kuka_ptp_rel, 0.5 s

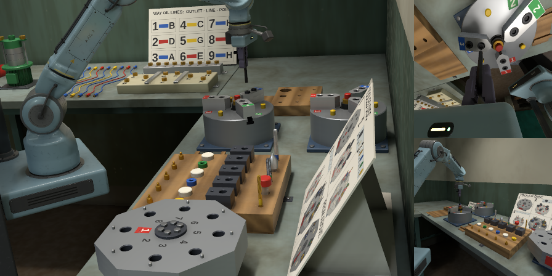R joints 19 34 9 75 -29 84 -163, 624 -133 218, 1 1 -100, -77 -63 -1, 7. Torso joints 458. Base. Camera -163 -1643 622, 37 86 -35, 90 -42 -9

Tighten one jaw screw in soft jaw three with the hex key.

PTP_REL {A1 -0.05, A2 0.49, A3 -0.26, A4 1.47, A5 0.92, A6 -2.52, A7 2.24}
GRIP(0.0)
